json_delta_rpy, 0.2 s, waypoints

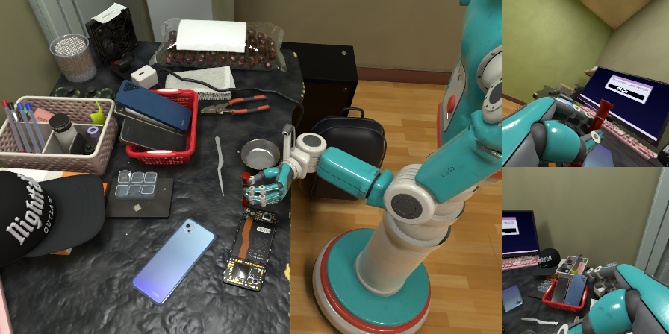R 422 -96 344, -5 79 -61, 99 10 5, 63, tips 10 -8 81, 14 69 82, 3 70 83, -8 70 80, -19 69 68. L 394 232 94, 87 49 3, 48 -84 -26, 6, tips 12 -25 81, 13 -42 84, 2 -40 83, -9 -39 81, -14 -26 40. Camera 300 585 632, 15 -59 -80, -96 -27 2

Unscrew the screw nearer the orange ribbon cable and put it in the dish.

{"right": {"position": {"x": 0.4, "y": 0.3, "z": -0.1}, "rotation": {"roll": 0.0, "pitch": -0.1, "yaw": 0.0}}, "left": {"position": {"x": 0.4, "y": 0.0, "z": 6.6}, "rotation": {"roll": 0.0, "pitch": 0.1, "yaw": -1.8}, "grip": 0.00, "thumb": {"thumb_x": -1.4, "thumb_y": -13.7, "thumb_z": -6.0}, "index": {"index_x": -0.3, "index_y": 10.8, "index_z": -3.3}, "middle": {"middle_x": 0.3, "middle_y": 5.3, "middle_z": -2.2}, "ring": {"ring_x": 0.2, "ring_y": 1.1, "ring_z": -0.4}, "little": {"little_x": 0.7, "little_y": -0.1, "little_z": -0.3}}}
